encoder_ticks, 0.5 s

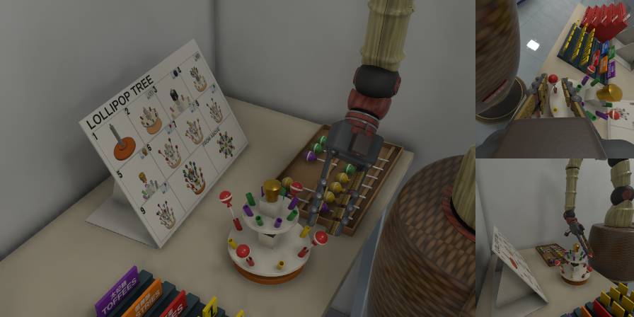R joints 23 15 46 118 55 47 149, 296 68 127, -13 71 -69, 76 52 39, 32. Torso joints 332. Base. Camera -51 712 788, 53 -61 -59, -76 -65 0
2315,2214,2574,3386,2674,2586,3746,32,332,0,0,2048

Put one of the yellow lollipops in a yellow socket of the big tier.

2343,2262,2555,3324,2565,2701,3630,32,332,0,0,2048
